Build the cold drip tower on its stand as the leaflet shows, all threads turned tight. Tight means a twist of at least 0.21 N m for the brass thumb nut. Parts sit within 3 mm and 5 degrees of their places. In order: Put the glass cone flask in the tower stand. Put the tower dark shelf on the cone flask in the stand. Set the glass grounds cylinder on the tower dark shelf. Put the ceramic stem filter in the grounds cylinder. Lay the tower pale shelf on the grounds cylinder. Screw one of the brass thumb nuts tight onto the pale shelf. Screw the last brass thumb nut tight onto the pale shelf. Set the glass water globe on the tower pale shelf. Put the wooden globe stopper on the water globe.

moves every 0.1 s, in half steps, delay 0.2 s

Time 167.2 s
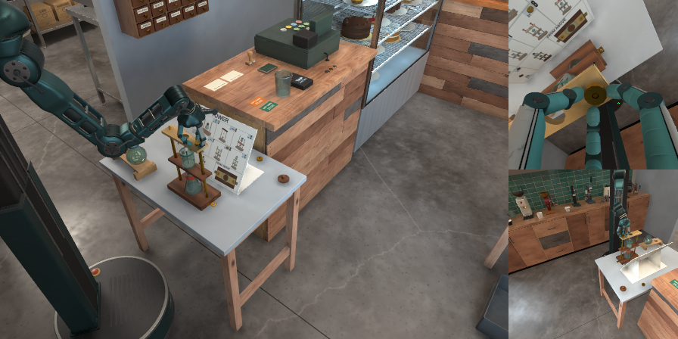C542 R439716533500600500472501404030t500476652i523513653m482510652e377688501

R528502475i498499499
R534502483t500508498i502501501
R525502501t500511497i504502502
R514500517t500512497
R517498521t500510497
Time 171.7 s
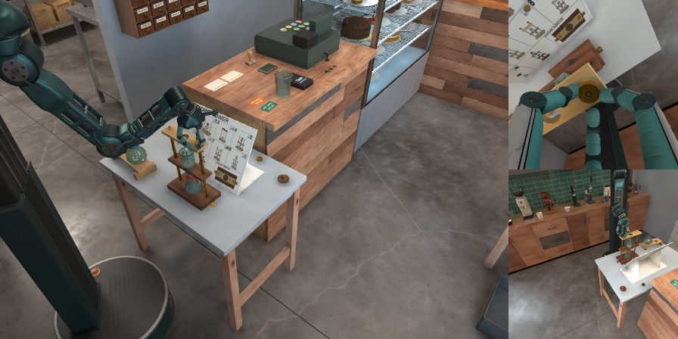C542 R440716531500600501472501404030t500470654i515508650m481511652e378688499

R518504511t500512497i506503502
R515500519t500511497i506504503
R518498524
R511500534t500504498m504498499
R500502542t500498500m508496497
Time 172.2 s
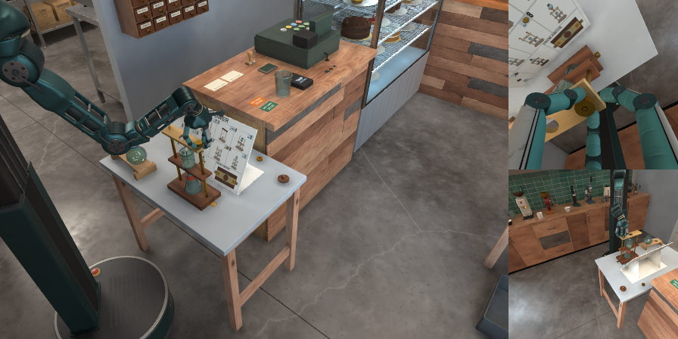C542 R446716531500600500471500404029t500480651i518510651m475514654e382685500

R487502530t500495501m512493496
R479502508t500495502m514492495
R475500501m513493496
R472500504m510494497
R466500494i498499499
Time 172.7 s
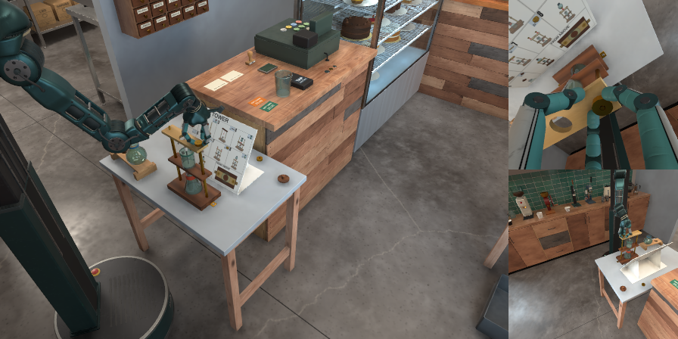C542 R443716537500600500471500404030t500478652i520512652m479512652e381686502

R464502481i494497497m502499499
R480504476i490494496m496503501
R504502478i487493495m494504502
R511500476i488493496
R508500473i491495497
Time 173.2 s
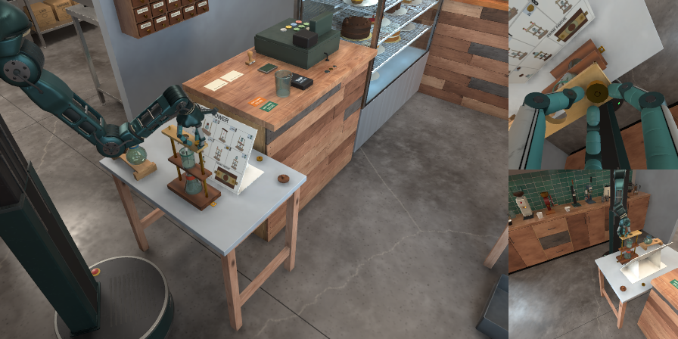C542 R439716534501600500471500404029t500477652i524514653m484509651e377688500

R520500473
R533502478t500507498
R531502494t500510496i503502501
R517504513t500512496i505503502
R515500519t500510496
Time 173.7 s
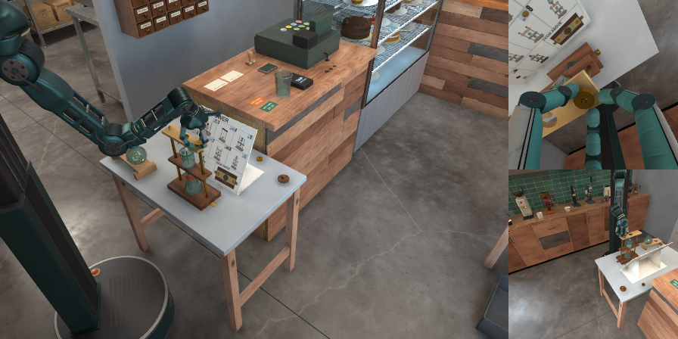C542 R444716530500600500472500404029t500470654i514508649m481511652e380687499

R519498522t500507497
R511500534t500504499
R500500542t500498501m507496498
R485502523t500495502m511493497
R477502493501496498500t500495502m514492496
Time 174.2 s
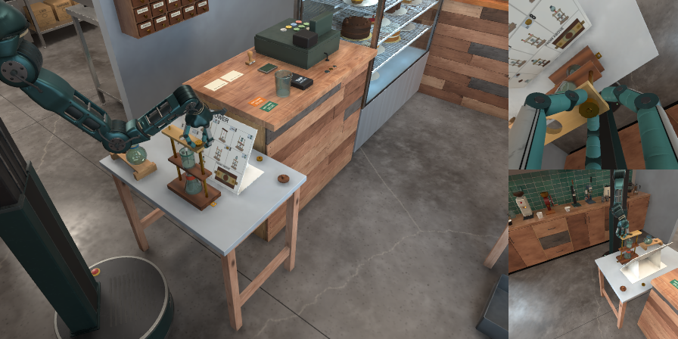C542 R446716534499600500472499404032t500482650i519511651m470517655e384684501

R482502484500470500500m514492495
R493500488502442501500m510494496
R500498494502428501500
R503500497500428500500
R504500501500454500500
